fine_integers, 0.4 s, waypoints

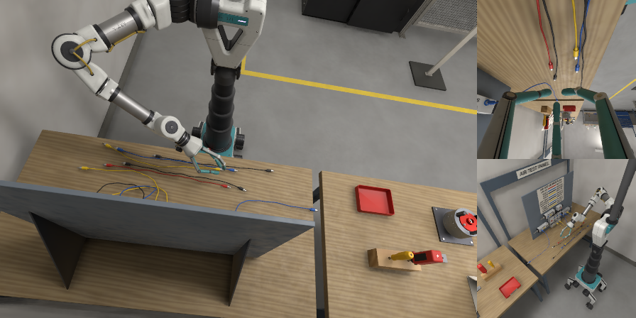R 444 36 926, 16 73 -66, -81 48 34, 25, tips 0 -19 199, 17 10 199, -16 10 199. Base. Camera 911 23 1964, -45 7 -89, -10 99 13
44408,3594,92647,-10652,22423,8800,2534,0,-1883,19923,1665,958,19919,-1648,981,19947,0,0,0

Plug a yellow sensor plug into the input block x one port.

40021,1684,86641,-12604,21955,9268,2549,0,-1955,19930,1702,953,19948,-1665,957,19950,-1,2,-1
